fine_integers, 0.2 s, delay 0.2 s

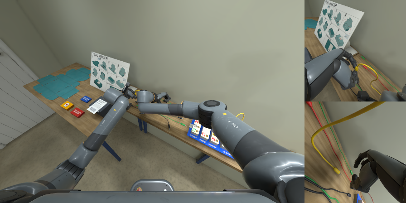R 609 -105 64, -17 -61 -78, 86 -47 17, 10, tips 17 28 108, 26 64 109, 6 44 75, -13 40 67. L 635 115 125, 29 -65 -71, -83 -54 16, 0, tips 17 -36 108, 25 -56 109, 6 -45 64, -14 -43 56. Base. Head 0 48. Camera 129 0 624, 67 0 -74, 0 -100 0
60871,-10543,6405,22610,12528,-6472,998,1722,2767,10758,2555,6446,10893,560,4383,7481,-1306,3990,6711,63508,11519,12515,22530,-11314,8080,0,1668,-3576,10754,2479,-5650,10922,560,-4484,6355,-1356,-4269,5596,0,0,0,-14,8361

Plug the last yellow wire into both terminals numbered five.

61166,-9659,1955,21337,12196,-7408,1024,1728,2742,10762,2521,6463,10865,560,4384,7492,-1319,3989,6722,63516,11610,12563,20063,-14270,6823,0,2308,-5718,9478,2379,-3646,9521,560,-4483,6364,-1333,-4192,5629,-5,0,2,-17,8363
